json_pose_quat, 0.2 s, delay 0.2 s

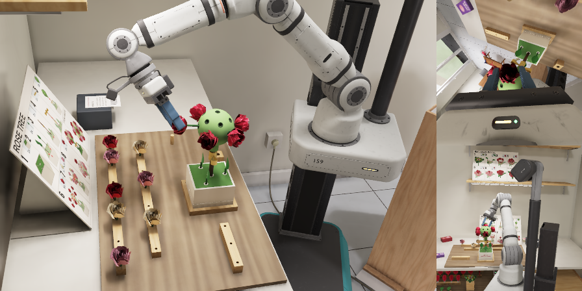R 415 -433 265, 15 63 -76, -76 -41 -50, 44. Base. Camera 1344 -228 870, -82 -9 -57, -16 98 8
{"arm": {"position": [0.415, -0.433, 0.265], "rotation": [0.338, -0.837, 0.424, 0.078], "gripper": 0.044}, "base": [0.000, 0.000, 0.000]}

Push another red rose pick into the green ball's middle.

{"arm": {"position": [0.404, -0.406, 0.264], "rotation": [0.327, -0.842, 0.423, 0.068], "gripper": 0.042}}
